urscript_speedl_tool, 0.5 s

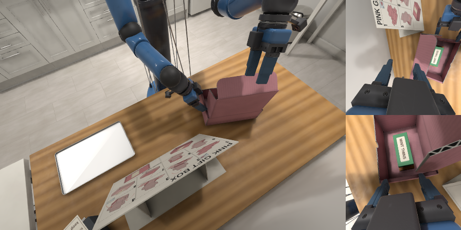R 90 607 406, 57 82 8, 13 0 -99, 80. L 221 367 327, -8 88 -47, -12 46 88, 56. Base. Camera 692, -6 87 48, 100 6 0

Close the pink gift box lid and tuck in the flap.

speedl(in_tool([0.000, 0.000, 0.000, 0.00, 0.00, 0.00]), a=5) # right
rq_move(37) # right
speedl(in_tool([-0.014, 0.057, 0.095, -0.20, -0.01, -0.04]), a=5) # left
rq_move(103) # left
set_base([0.000, 0.000, 0.000])
